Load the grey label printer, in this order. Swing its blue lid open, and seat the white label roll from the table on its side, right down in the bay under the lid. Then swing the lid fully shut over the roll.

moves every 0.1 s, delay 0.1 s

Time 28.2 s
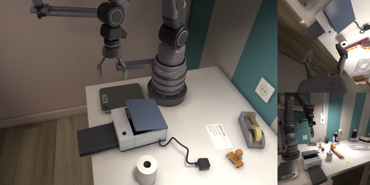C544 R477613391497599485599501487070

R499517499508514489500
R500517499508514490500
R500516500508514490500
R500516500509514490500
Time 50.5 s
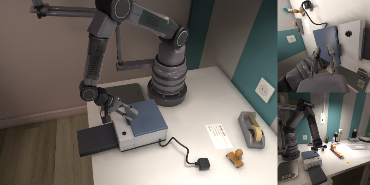C544 R491654387571571505433569474026

R487469499500500500540
R489475499500500500540
R492482499500500500540
R496491499500500500535
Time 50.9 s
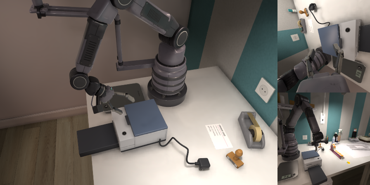C544 R486642386570571505432569474061

hold
R500500500
hold
hold
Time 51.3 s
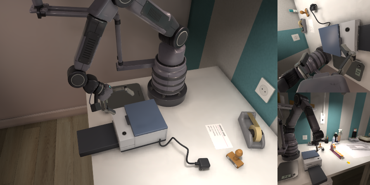C544 R486640386570571505432569474092

hold
hold
hold
hold
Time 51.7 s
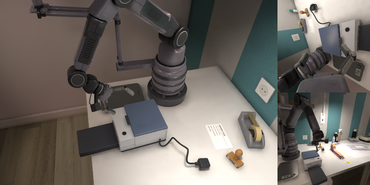C544 R486640386570571505432569474092

hold
hold
hold
hold
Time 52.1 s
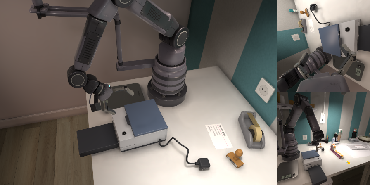C544 R486640386570571505432569474092

done
